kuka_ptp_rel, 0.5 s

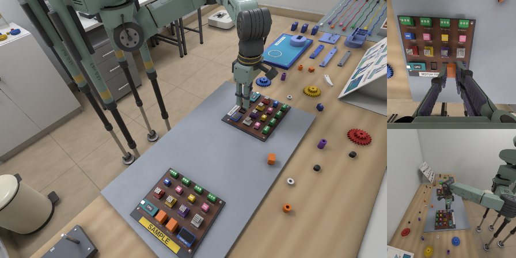R joints -61 104 87 107 76 88 -45, 702 56 93, 0 -1 -100, -1 -100 1, 18. Torso joints 614. Base. Camera 931 -442 570, -47 47 -75, 78 61 -10

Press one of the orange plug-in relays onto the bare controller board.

PTP_REL {A1 -3.26, A2 -0.75, A3 0.29, A4 2.34, A5 0.85, A6 -0.60, A7 2.57}
GRIP(9.0)
